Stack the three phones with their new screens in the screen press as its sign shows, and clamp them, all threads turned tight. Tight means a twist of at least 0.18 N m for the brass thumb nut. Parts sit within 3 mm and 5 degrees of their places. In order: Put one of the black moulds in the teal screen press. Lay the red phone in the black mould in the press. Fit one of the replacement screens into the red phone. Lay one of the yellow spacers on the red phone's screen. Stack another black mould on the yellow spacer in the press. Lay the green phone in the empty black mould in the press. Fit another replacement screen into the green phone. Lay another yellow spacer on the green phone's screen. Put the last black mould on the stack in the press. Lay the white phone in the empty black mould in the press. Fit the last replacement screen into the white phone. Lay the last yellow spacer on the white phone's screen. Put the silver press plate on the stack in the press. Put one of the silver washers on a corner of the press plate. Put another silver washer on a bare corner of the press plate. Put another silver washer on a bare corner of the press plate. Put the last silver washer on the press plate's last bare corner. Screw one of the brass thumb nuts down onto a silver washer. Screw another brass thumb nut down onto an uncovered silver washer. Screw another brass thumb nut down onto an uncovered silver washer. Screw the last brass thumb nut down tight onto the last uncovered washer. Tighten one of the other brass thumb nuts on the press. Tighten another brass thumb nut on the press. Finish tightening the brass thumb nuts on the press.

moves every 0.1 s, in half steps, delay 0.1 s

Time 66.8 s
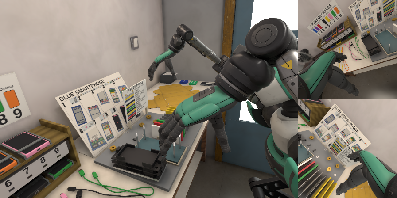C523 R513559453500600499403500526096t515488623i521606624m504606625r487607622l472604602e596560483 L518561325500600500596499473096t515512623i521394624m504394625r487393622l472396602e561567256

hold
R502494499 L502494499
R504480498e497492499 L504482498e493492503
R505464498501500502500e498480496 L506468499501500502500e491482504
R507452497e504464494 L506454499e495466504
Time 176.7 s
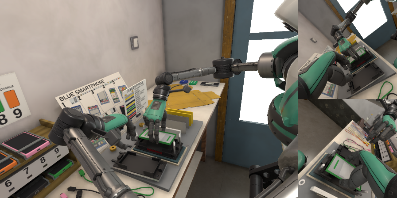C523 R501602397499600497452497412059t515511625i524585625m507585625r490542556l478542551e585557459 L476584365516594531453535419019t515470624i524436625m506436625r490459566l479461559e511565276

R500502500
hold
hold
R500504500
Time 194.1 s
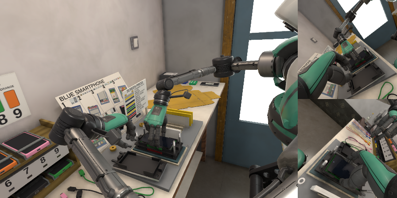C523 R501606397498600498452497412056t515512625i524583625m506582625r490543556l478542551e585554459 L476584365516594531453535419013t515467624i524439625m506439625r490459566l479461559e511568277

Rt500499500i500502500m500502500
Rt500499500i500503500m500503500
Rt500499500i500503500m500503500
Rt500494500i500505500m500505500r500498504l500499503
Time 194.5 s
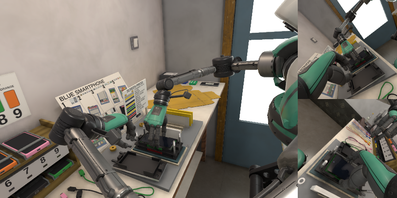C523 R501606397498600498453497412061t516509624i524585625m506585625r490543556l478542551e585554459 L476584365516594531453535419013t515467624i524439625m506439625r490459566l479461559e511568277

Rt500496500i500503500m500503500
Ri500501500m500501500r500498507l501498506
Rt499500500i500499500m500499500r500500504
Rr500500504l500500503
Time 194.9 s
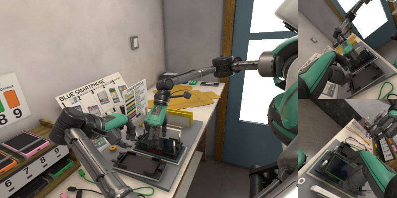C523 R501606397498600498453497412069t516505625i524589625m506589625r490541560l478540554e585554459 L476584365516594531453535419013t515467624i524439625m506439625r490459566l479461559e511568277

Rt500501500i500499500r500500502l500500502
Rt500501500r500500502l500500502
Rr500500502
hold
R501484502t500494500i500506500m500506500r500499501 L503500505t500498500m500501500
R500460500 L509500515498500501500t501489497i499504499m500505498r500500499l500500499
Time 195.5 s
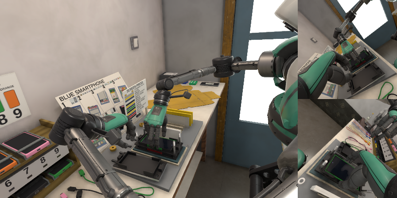C523 R501606397498600498453497412067t515506624i524588625m506588625r490541565l478539559e585554459 L476584365516594531453535419013t515467624i524439625m506439625r490459566l479461559e511568277

R505432509498500501500 L519500535498500504500t500498500i500501500m500501500r500501500l500501500
R514412522497500502500e520464521 L531502558496500505500t501489497i499505499m500505498r500500499l500500499e492500521
R527418552491500505500e543472532 L544504579496500505500t499505502i501499501m501499501r500500501l500500501
R545450581486500508500e574496544 L550502594495500508500t500498500i500501500m500502500r500499500
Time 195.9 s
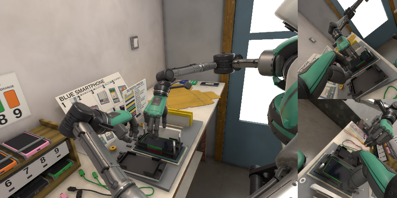C523 R502594399497600497453496412079t515500625i524594625m506594625r490540566l478540559e587550461 L479585371515595529452532418005t515461623i523442625m506442624r490460565l479461559e510569280

R554480600482500509500e596516547 L553502601496498509500t499507502i501498501m500498502r500500501
R559492607482500509500e598522538 L554504603496498509500
R559494607482500509500e598520529 L554504600495498508500
R557494606482500509500e591512522 L553504599495500508500
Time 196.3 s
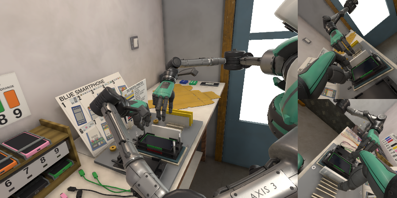C523 R512587417490599486453483413079t515500625i524594625m506594625r490540566l478540559e605551470 L489586391509596526451527417007t515464624i524441625m506442625r490460566l478461560e508569291

R556494607482500509500e584510514 L553504599495500508500
R557494608482500509500e573506509 L552504600496498509500
R558496607482500509500e564502505 L553504601496498509500
R557494606482500509500e555500502 L554504600496500509500
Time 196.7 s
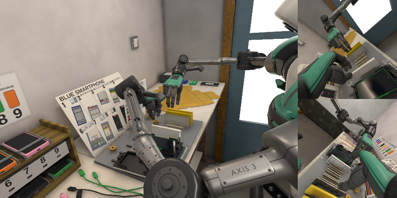C523 R524585438483595474455469416079t515500625i524594625m506594625r490540566l478540559e622553473 L500587412504598522450521416009t515465624i524441625m506441626r490460566l478461560e506569306

R557494606482500509500e542500500 L554504600495500508500
R557494606482500509500 L552504600495498508500
R556496604482500509500 L552506600496498509500
R554494603482500509500 L552506600496500509500
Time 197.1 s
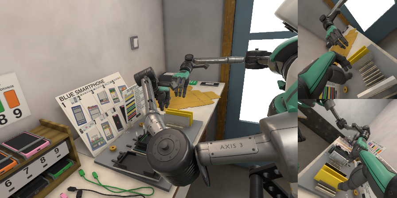C523 R535584460476589462458455422079t515500625i524594625m506594625r490540566l478540559e632553473 L511588432499598518449515415009t515465624i524441625m506441626r490460566l478461560e508565325

R548496590484500508500 L551516595495500508500
R537498569489500505500 L548534590495498508500e545480585
R524498544492498502500 L537550569497498507500e537484560
R513498525 L518556538e519492531
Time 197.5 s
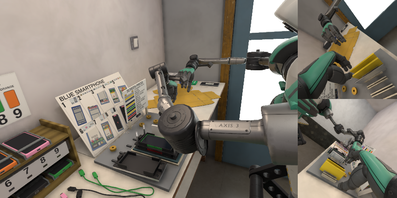C523 R545582478470582452461443428079t515500625i524594625m506594625r490540566l478540559e633555473 L521592452493599514449508414009t515465624i524441625m506441626r490460566l478461560e516561345

R506498513497500499500 L503544512e504500507
L498524501
R500498500500500500500
R502500499
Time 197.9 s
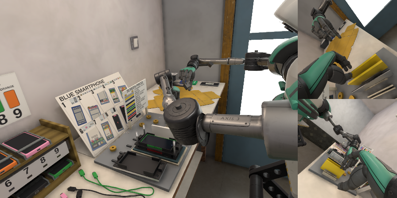C523 R547582482470581450461441429079t515500625i524594625m506594625r490540566l478540559e631555473 L524600457492599513449507414009t515465624i524441625m506441626r490460566l478461560e519560349

hold
L500504500
L500514500e499498498
L502520499e499496498
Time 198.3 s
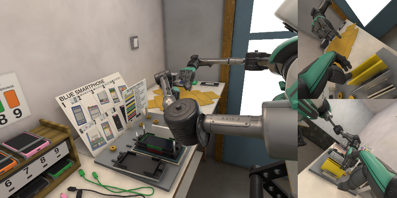C523 R547582482470581450461441429079t515500625i524594625m506594625r490540566l478540559e631555473 L524601457492599514449507414009t515465624i524441625m506441626r490460566l478461560e519560348

L500516500e498496497
L500514500e499498498
L500514500e497496499
L499510498
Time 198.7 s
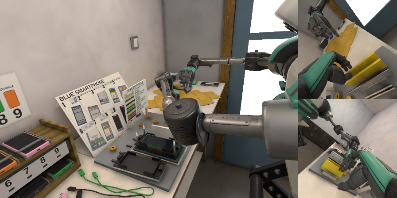C523 R547582482470581450461441429079t515500625i524594625m506594625r490540566l478540559e631555473 L524604457492599514449507414009t515465624i524441625m506441626r490460566l478461560e518560348

hold
hold
hold
Lt500494500i500505500m500506500
hold
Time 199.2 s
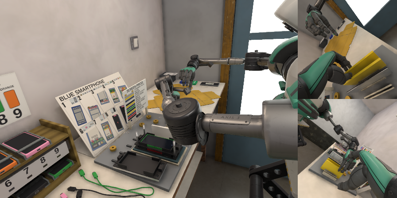C523 R547582482470581450461441429079t515500625i524594625m506594625r490540566l478540559e631555473 L524606457492599514449507414009t515465624i524441625m506441626r490460566l478461560e518559348

Lt500494500i500506500m500506500
Lt501498500i499502500m500502499
Lt501490496i499504498m500505497r500500499l501500499
Lt502482493i498507497m500508495r500500497l501500497
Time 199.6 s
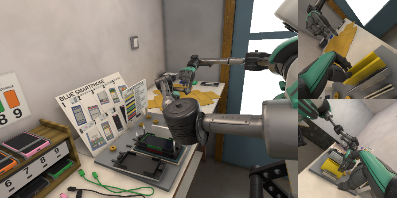C523 R547582482470581450461441429079t515500625i524594625m506594625r490540566l478540559e631555473 L524606457492599514449507414003t515463625i524445626m506445626r490460566l478461560e518559348

Lt503478491i498509496m499510495
Lr500500497
L502486499501500502500i498510496m499511495r500500497l501500498
L502464499t502480492l501500498e493474500
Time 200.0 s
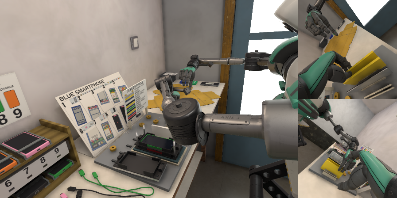C523 R547582482470581450461441429079t515500625i524594625m506594625r490540566l478540559e631555473 L524606457492599513449507414001t515461624i524445625m506446626r490460563l479461557e518559348

L500434500r500500497l500500498e491458501
L500408500r500500497l500500498e492450502
L493406485505500497500
L479426459515500491500r500499497l500499498
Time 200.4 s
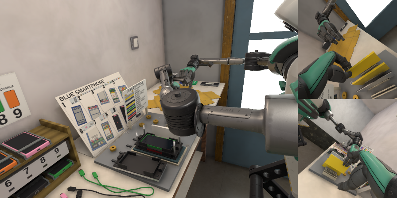C523 R547582482470581450461441429079t515500625i524594625m506594625r490540566l478540559e631555473 L524591457491599514449508414000t515461624i525446625m507446626r490460559l479461554e517553348

R496498493 L462456434526500484500
R490498483 L453482419531500481500
R483498464498500501500 L450496414532500480500r499499499l500499499
R472498442495500503500 L452502414534502479500e481564385
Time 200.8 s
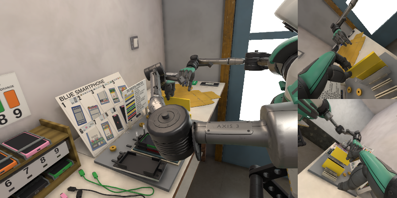C523 R546582480470581450461441429079t515500625i524594625m506594625r490540566l478540559e631555473 L516583444501595532451528417000t515461624i525446625m507446626r490459557l479460552e508556332

R463496424493500504500e510496501 L453502416534502479500
R455494415493500504500e506504499 L452504417534500479500r500499499l500499499
R452494410493500504500e500522496 L451504415534500479500
R452498405493500504500e490542492 L451504415534502479500
